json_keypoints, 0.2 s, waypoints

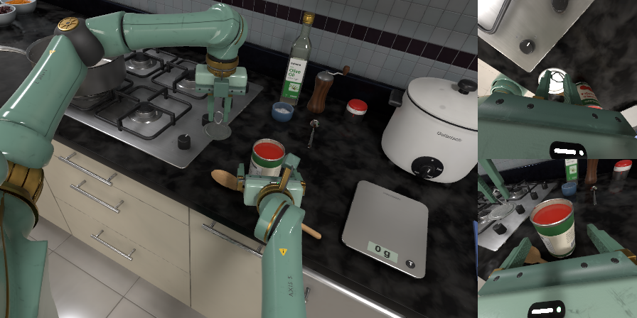R 589 286 969, 30 89 -34, 95 -32 2, 110. L 510 442 1024, -1 -1 -100, 97 -24 -1, 25. Camera 331 -151 1455, 28 68 -68, 95 -30 10
{"right": {"points": [552.4, 179.4, 1009.9, 527.1, 306.7, 967.8, 650.4, 265.5, 969.9]}, "left": {"points": [511.0, 443.3, 1144.1, 531.6, 436.8, 1024.0, 488.4, 447.5, 1024.2]}}

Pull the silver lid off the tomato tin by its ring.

{"right": {"points": [538.3, 138.3, 1031.3, 512.4, 265.5, 989.3, 635.8, 224.8, 991.0]}, "left": {"points": [510.3, 444.4, 1095.9, 526.3, 439.0, 975.8, 492.4, 447.5, 976.0]}}
